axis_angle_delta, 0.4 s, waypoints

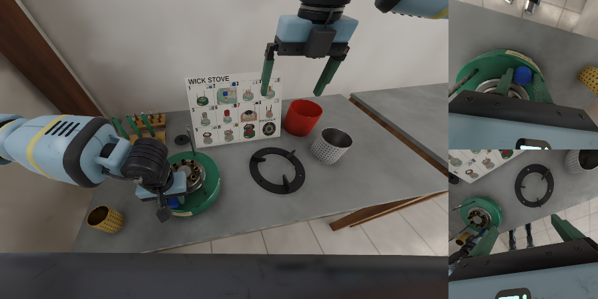R 499 -147 373, 0 0 -100, 0 -100 0, 110. L 354 156 94, 0 1 -100, -18 98 1, 41. Base. Camera 184 0 542, 64 0 -77, 1 -100 0

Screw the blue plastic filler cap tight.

right position: 0.0 0.0 0.0
left position: 0.0 0.0 0.0; rotation: 0.00 -0.01 1.00 45.0
base: 0.0 0.0 0.0
